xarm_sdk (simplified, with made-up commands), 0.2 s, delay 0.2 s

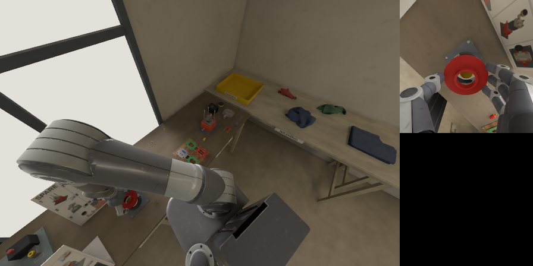R 376 363 934, 1 0 -100, 92 -40 1, 98, tips 0 -62 175, 30 50 178, 0 59 178, -30 50 178. Base. Camera 0 113 1786, 48 -35 -80, -59 -81 0
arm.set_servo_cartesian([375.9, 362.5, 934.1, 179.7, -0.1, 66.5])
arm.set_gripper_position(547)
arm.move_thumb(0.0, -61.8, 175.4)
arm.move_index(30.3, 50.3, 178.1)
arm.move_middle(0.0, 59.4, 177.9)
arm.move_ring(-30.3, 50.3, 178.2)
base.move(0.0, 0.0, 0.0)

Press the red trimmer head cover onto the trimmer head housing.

arm.set_servo_cartesian([376.8, 361.2, 927.2, 179.7, -0.1, 66.5])
arm.set_gripper_position(463)
arm.move_thumb(0.0, -48.2, 175.5)
arm.move_index(30.3, 41.0, 177.6)
arm.move_middle(0.0, 52.0, 177.9)
arm.move_ring(-30.3, 42.1, 177.8)
